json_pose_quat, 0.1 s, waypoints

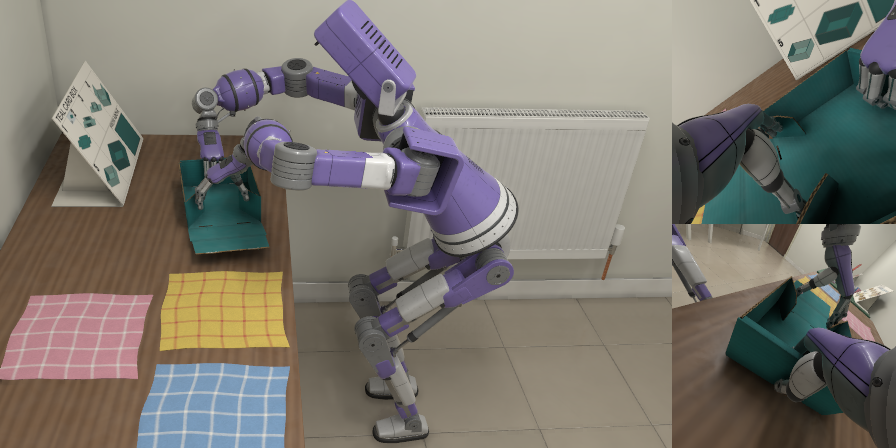R 586 -190 26, 0 -2 -100, -16 99 -2, 4, tips 15 39 123, 20 57 124, 4 57 124, -12 58 122. L 561 2 63, -1 0 -100, -99 -14 1, 96, tips 15 17 121, 20 -106 124, 4 -106 125, -13 -106 122. Base. Camera 471 1662 1051, -11 -84 -54, -99 9 6
{"right": {"position": [0.586, -0.190, 0.026], "rotation": [0.002, 0.081, -0.997, 0.008], "gripper": 0.004, "thumb": [0.015, 0.039, 0.123], "index": [0.020, 0.057, 0.124], "middle": [0.004, 0.057, 0.124], "ring": [-0.012, 0.058, 0.122]}, "left": {"position": [0.561, 0.002, 0.063], "rotation": [0.001, 0.755, -0.656, -0.003], "gripper": 0.096, "thumb": [0.015, 0.017, 0.121], "index": [0.020, -0.106, 0.124], "middle": [0.004, -0.106, 0.125], "ring": [-0.013, -0.106, 0.122]}, "base": [0.000, 0.000, 0.000]}

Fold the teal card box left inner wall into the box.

{"right": {"position": [0.586, -0.189, 0.022], "rotation": [0.003, 0.081, -0.997, 0.008], "gripper": 0.000, "thumb": [0.015, 0.065, 0.111], "index": [0.020, 0.041, 0.118], "middle": [0.005, 0.048, 0.119], "ring": [-0.012, 0.055, 0.120]}, "left": {"position": [0.564, -0.004, 0.063], "thumb": [0.016, 0.021, 0.119], "index": [0.021, -0.111, 0.122]}}
